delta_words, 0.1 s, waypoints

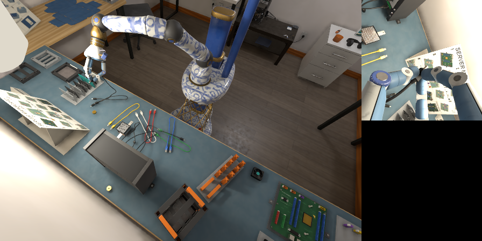R -393 609 600, -23 69 -69, -93 -36 -5, 7, tips 0 -13 146, 6 4 143, -12 7 146. Base. Camera 953, 6 85 52, 100 -7 0

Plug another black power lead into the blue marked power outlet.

R right 7 up 53 near 7 ccw 3 close 7t500505498i500500500m505494497 B500500500
